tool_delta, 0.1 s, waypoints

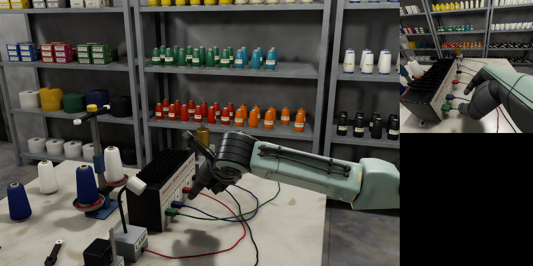R -19 468 862, -54 80 27, 47 2 88, 13, tips 19 34 148, 21 79 150, 8 52 89, -14 48 79. Camera 599, -1 34 94, 100 3 0

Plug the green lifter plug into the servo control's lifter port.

R488506454500500501499t500500500i500498500m500500501r500500500
